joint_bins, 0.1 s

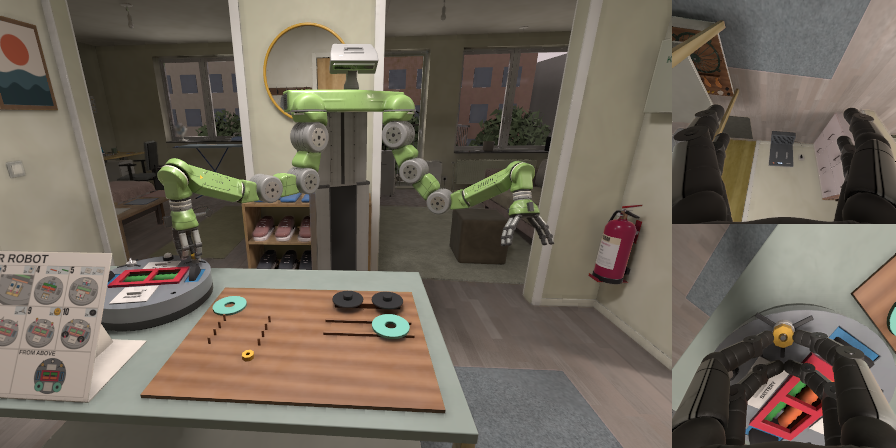R joints 66 15 61 36 119 148 33, 274 -659 99, 0 0 -100, 93 36 0, 19, tips 18 -18 146, 18 17 146, -18 7 143, -18 -8 143. L joints 37 28 6 90 150 137 -8, 550 454 74, 41 -14 -90, 32 95 0, 126, tips 18 74 147, 18 -74 147, -18 -74 147, -18 74 147. Torso joints 640. Base. Camera 1327 -557 506, -89 33 -31, 35 94 -1

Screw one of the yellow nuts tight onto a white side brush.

129 127 129 128 128 128 165 9 128 128 128 128 128 128 128 128 128 128 128 128 128 128 128 128 128 128 128 255 128 128 128 128 128 128 128 128 128 128 128 128 128 128 128 128
